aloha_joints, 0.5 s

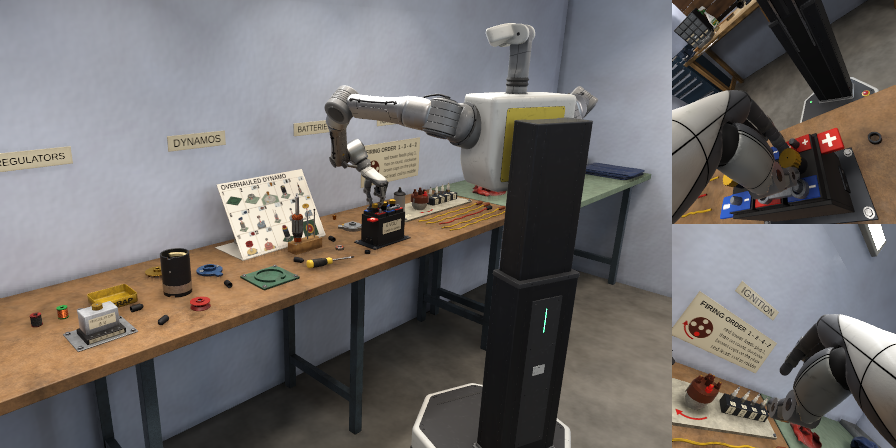R joints 74 73 -123 130 -33 -85 133, 586 -277 1092, 70 -5 -72, 71 -5 70, 18, tips 15 26 134, 16 75 135, 7 46 79, -11 43 71. L joints 87 47 -126 73 -25 67 42, 570 203 964, 0 -1 -100, 81 59 0, 8, tips 16 -34 134, 17 -68 135, 7 -48 68, -11 -46 60. Torso joints 847. Base. Camera -1278 1157 1538, 88 -37 -30, -39 -92 1
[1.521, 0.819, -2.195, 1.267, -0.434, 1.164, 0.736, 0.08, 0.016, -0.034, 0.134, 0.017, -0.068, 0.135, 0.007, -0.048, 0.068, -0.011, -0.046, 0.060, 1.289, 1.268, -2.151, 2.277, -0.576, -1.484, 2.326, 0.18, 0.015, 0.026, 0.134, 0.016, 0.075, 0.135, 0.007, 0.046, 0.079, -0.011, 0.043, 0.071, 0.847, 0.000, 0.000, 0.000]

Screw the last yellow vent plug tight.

[1.628, 0.590, -2.210, 1.216, -0.949, 1.458, 0.050, 0.00, 0.016, -0.052, 0.128, 0.020, -0.049, 0.128, 0.007, -0.048, 0.068, -0.011, -0.046, 0.060, 1.291, 1.269, -2.151, 2.279, -0.576, -1.482, 2.325, 0.17, 0.015, 0.027, 0.134, 0.016, 0.075, 0.135, 0.007, 0.047, 0.080, -0.011, 0.043, 0.071, 0.846, 0.000, 0.000, 0.000]
